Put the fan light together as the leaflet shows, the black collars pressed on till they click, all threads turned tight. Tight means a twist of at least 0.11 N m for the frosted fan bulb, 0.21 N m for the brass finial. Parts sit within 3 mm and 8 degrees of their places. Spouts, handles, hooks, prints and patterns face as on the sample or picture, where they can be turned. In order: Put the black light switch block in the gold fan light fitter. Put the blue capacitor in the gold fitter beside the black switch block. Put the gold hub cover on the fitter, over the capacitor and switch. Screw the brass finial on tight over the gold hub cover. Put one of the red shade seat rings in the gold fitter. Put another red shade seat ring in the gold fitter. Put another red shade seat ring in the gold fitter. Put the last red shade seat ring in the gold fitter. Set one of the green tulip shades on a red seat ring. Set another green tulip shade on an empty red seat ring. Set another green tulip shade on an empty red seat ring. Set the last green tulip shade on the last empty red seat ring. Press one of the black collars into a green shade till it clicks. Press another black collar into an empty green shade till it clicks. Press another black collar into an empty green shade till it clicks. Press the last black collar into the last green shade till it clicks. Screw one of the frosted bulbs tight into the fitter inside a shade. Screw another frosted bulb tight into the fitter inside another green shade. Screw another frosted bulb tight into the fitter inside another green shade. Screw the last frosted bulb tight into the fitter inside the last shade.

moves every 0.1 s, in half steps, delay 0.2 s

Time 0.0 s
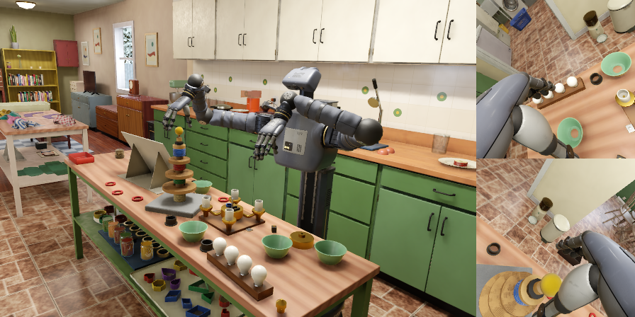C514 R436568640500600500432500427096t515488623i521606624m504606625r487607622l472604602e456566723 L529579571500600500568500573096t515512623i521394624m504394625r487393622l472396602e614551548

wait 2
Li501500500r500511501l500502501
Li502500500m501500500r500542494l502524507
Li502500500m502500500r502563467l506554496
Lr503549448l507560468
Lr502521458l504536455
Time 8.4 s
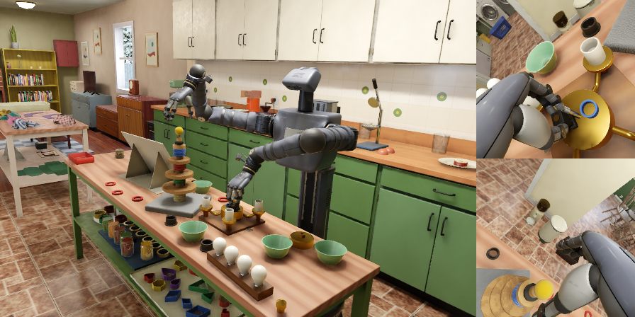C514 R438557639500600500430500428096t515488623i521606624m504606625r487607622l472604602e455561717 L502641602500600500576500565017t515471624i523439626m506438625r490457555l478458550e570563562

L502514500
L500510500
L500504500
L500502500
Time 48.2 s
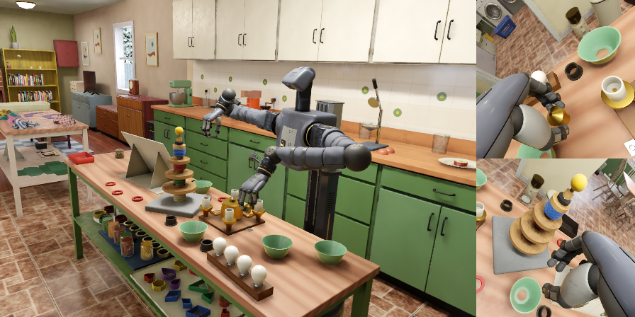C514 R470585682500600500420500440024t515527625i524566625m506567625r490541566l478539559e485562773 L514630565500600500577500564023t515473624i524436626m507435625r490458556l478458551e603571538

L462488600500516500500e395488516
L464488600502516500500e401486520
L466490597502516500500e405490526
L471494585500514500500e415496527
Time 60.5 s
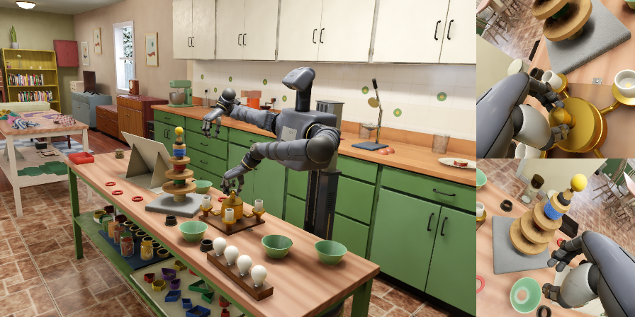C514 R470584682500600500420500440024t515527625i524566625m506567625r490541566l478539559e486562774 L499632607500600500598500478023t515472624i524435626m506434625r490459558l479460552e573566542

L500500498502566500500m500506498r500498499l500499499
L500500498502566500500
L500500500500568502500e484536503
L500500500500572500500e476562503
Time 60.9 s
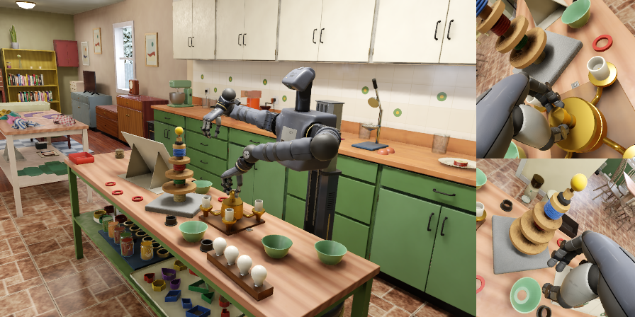C514 R470584682500600500420500440024t515527625i524566625m506567625r490541566l478539559e486562774 L499632607501600500574500433023t515472624i524435626m506434625r490457556l478458551e576563541

L500500498500584500500
L500500500500594500500
L500500500500600500500t499486497m500507498
L500500500500590500500t499491498i499506499m500504499
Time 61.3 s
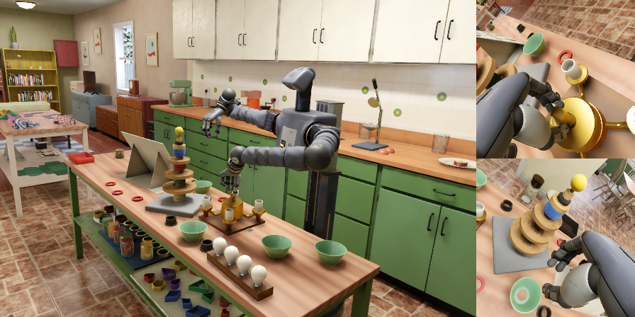C514 R470584682500600500420500440024t515527625i524566625m506567625r490541566l478539559e486562774 L499632606500600500527500404023t515472624i524434626m506434625r490457556l478458550e571573542

L500500500500556500500t500498500i500501500m500501500
L500500500498512500500t500501500i500499500m500499500
L500500500498458500500t500502500i500497500m500497500e533490483
L500500500498418500500t500503500i500496500m500496500
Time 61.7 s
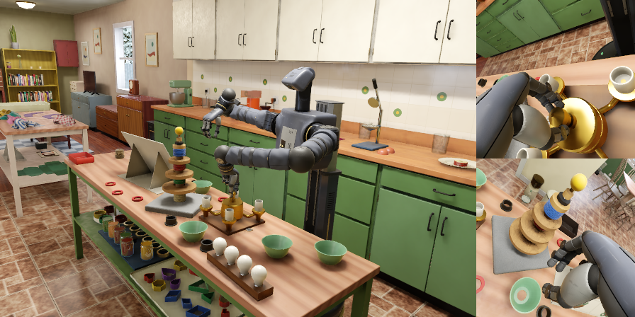C514 R470585682500600500420500440024t515527625i524566625m506567625r490541566l478539559e486562773 L499632607500600501476501403025t515474625i524434626m506434625r490457556l478458550e559577548

L502500500500404502500t500504500i500494500m500495500r500501501l500500501
L502500500500404502500m500497500r500502504l500502503e565478475
L500498500502412502500i500498500l501503504
L500498502502420500500r500501506l500501504
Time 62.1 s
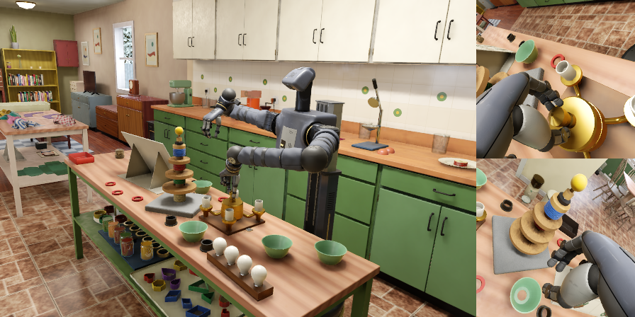C514 R470584682500600500420500440024t515527625i524566625m506567625r490541566l478539559e486562774 L499632606500600499532499405034t515477625i524429626m506429625r490458556l478458551e568575543

L500500502502424500500r500501505l501500503
L500500500500426500500r500501504
L502500500500426500500i500501499l500500502
L500500500500422500500r500500502l500500502
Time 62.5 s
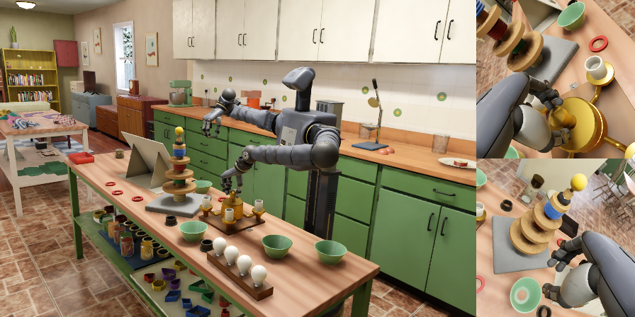C514 R470584682500600500420500440024t515527625i524566625m506567625r490541566l478539559e486562774 L499632607500600500579500439036t515479625i524428626m506428625r490460563l478460556e577570540

L498498500500416500500
L498498500500410500500l500500502
L498500500500404502500
L498500500500402500500
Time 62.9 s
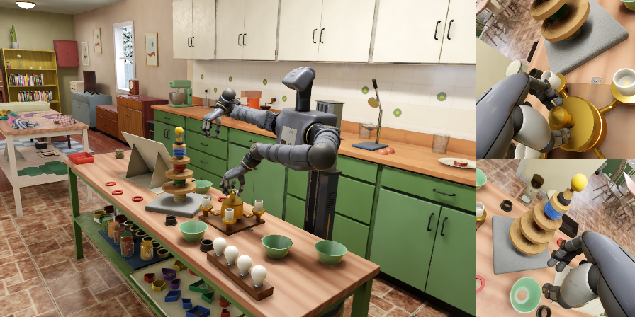C514 R470584682500600500420500440024t515527625i524566625m506567625r490541566l478539559e486562774 L499632606501600500600499493035t515479625i524429625m506428625r490460566l478460558e575572541

L498500500500400500500l501501501e404510546
L498500500500400498500
L500500502498402498500t500497499m500501500e404482562
Re498506500 L500500502498424498500t500493499i500504500m500505500e426458549
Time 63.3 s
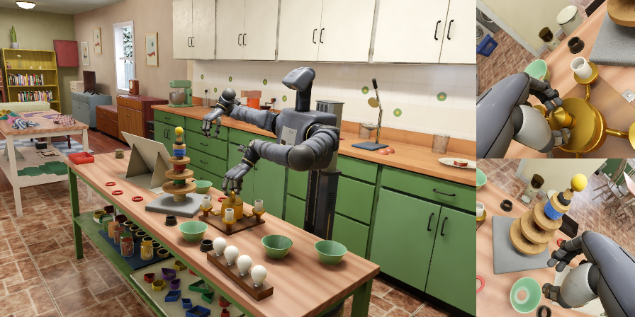C514 R470584682500600500420500440024t515527625i524566625m506567625r490541566l478539559e486562774 L499632606499600501580500560035t515479625i524429625m506428625r490460566l479461560e558576548

L500498500498458498500e461460530
L502500498500484498500t500496500i500504500m500505500
Lt500502500i500504500m500505500
Li500504500m500500499
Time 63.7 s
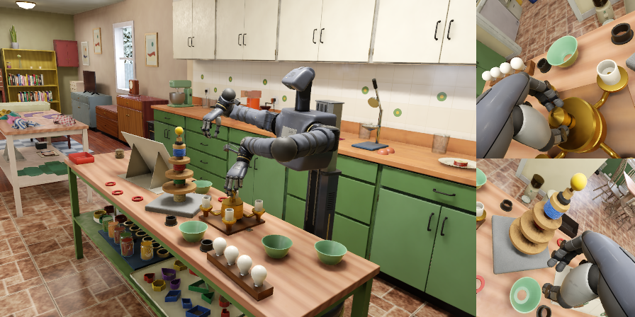C514 R470584682500600500420500440024t515527625i524566625m506567625r490541566l478539559e485563773 L499632607500600500546500589027t515474624i524432625m506432626r490460566l479461560e544571557

Li500502500
Lt501494499m500503499l500500499
L500500502500526500500t501491498i499502499m500505499r500500497l500500497e512468494
L500500500500566500500t501493499i499501499e543452470
